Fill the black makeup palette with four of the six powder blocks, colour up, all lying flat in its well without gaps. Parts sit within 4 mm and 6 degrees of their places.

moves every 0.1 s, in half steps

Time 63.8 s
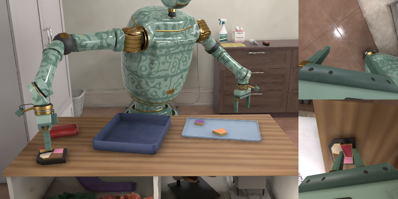C518 R403638539504599487474514595028e408556607 L636680742501600499425500434110e597590791

hold
R496512495
R496516495
R498518496
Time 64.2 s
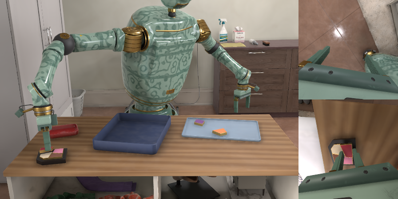C518 R403639539504599487473514595028e408556607 L636680742501600499425500434110e597590791

R498518495
R500516496
R498514495
R498514495
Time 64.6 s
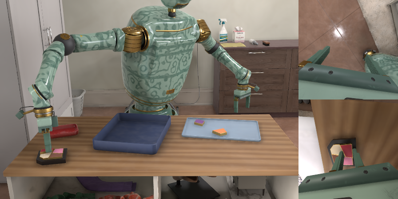C518 R403640539504599487473514595028e409556606 L636680742501600499425500434110e597590791

R498514496
R498514496
hold
hold
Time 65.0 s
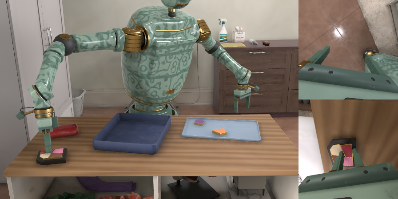C518 R403641539504599487473514595028e409556606 L636680742501600499425500434110e597590791

hold
R496510495502500501509
hold
hold
